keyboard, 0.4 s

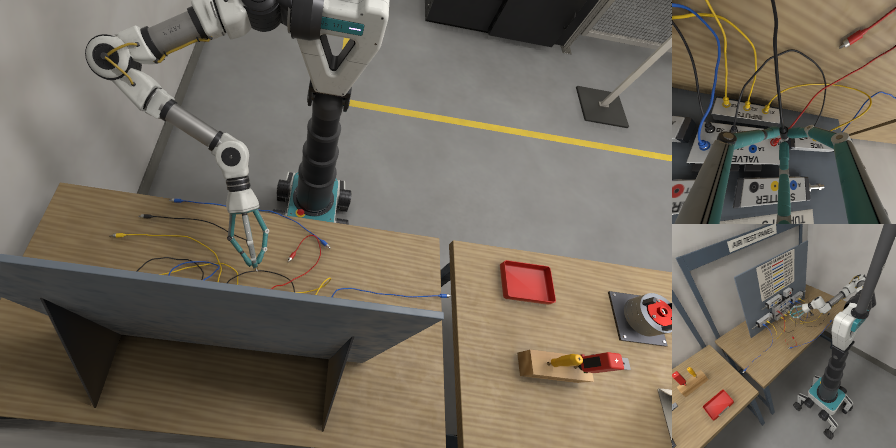R -94 994 362, 21 64 -74, 92 -39 -7, 14, tips 0 -12 201, 9 7 198, -14 8 200. Base. Camera 1964, 12 89 44, 99 -13 0

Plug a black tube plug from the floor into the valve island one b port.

> a33 f20 s53 i2 e12 x14
